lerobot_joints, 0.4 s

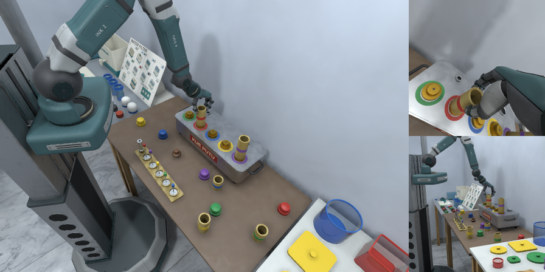R joints -25 43 122 -22 0, 505 219 227, 0 0 -100, 91 42 0, 38, tips 14 18 124, 24 70 125, 7 72 125. Torso joints 823. Camera 330 -589 900, 17 68 -72, 98 -18 6
{"j1.pos": -24.5, "j2.pos": 43.1, "j3.pos": 122.5, "j4.pos": -22.3, "j5.pos": -0.3, "grip.pos": 40, "thumb_x.pos": 13.7, "thumb_y.pos": 17.8, "thumb_z.pos": 124.1, "index_x.pos": 23.9, "index_y.pos": 70.3, "index_z.pos": 125.4, "middle_x.pos": 6.8, "middle_y.pos": 71.7, "middle_z.pos": 124.8, "t1.pos": 823.2}

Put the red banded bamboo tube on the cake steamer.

{"j1.pos": -24.5, "j2.pos": 42.8, "j3.pos": 122.6, "j4.pos": -22.1, "j5.pos": -0.3, "grip.pos": 42, "thumb_x.pos": 13.6, "thumb_y.pos": 15.4, "thumb_z.pos": 124.2, "index_x.pos": 24.2, "index_y.pos": 72.9, "index_z.pos": 125.4, "middle_x.pos": 6.9, "middle_y.pos": 73.8, "middle_z.pos": 124.9, "t1.pos": 823.0}
